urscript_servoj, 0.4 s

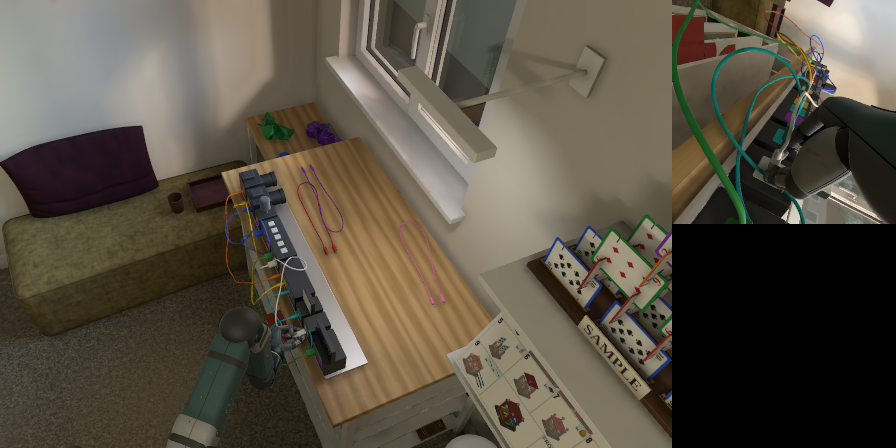R joints 50 63 115 -70 -76, 415 -467 839, 1 -93 -38, 100 1 0, 5, tips 15 32 124, 16 60 126, 7 45 63. Torso joints 679. Base. Camera -355 -78 2351, 55 -36 -75, -51 -86 4
servoj([0.8726, 1.0942, 2.0053, -1.2213, -1.3295])
rq_move(241)
set_thumb([0.015, 0.032, 0.124])
set_index([0.016, 0.060, 0.126])
set_middle([0.007, 0.045, 0.063])
set_torso([0.679])
set_base([0.000, 0.000, 0.0000])

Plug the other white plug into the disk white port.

servoj([0.8872, 1.0970, 1.9775, -1.1963, -1.3307])
rq_move(255)
set_thumb([0.021, 0.073, 0.103])
set_index([0.025, 0.019, 0.101])
set_base([0.000, 0.000, 0.0004])
